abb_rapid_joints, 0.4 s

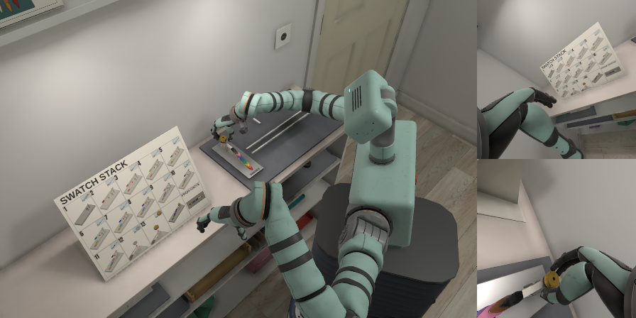R joints 63 46 -33 104 76 -111 85, 600 -177 74, -1 -1 -100, 100 1 -1, 32, tips 13 17 105, 20 61 105, 5 62 105. L joints 26 107 29 114 137 -109 73, 420 356 329, 0 0 -100, -100 0 0, 81, tips 13 10 103, 18 -89 104, 3 -90 105. Torso joints 167. Base. Camera 235 859 1184, 19 -64 -75, -96 -29 0
T_ROB_R: MoveAbsJ [63.3,46.4,-32.7,103.7,76.4,-110.8,84.7], vmax, fine, tool0;
T_ROB_R: g_MoveTo 31.9;
T_ROB_R: Set_thumb [13.1,16.8,104.6];
T_ROB_R: Set_index [19.9,61.2,105.1];
T_ROB_R: Set_middle [5.3,61.6,105.2];
T_ROB_L: MoveAbsJ [26.3,107.1,29.4,113.9,136.6,-108.8,72.6], vmax, fine, tool0;
T_ROB_L: g_MoveTo 80.6;
T_ROB_L: Set_thumb [12.7,10.3,103.3];
T_ROB_L: Set_index [17.8,-89.0,104.3];
T_ROB_L: Set_middle [3.5,-89.5,105.3];
Set_torso [166.8];
Set_base [0.0,0.0,0.0];

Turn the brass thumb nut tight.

T_ROB_R: MoveAbsJ [60.3,47.4,-24.0,93.8,95.5,-94.0,23.5], vmax, fine, tool0;
T_ROB_R: g_MoveTo 31.8;
T_ROB_R: Set_thumb [13.0,17.1,104.9];
T_ROB_R: Set_index [19.9,61.1,105.1];
T_ROB_R: Set_middle [5.3,61.1,105.1];
T_ROB_L: MoveAbsJ [26.4,107.2,29.4,113.8,136.7,-108.8,72.5], vmax, fine, tool0;
Set_base [-0.1,0.0,0.0];
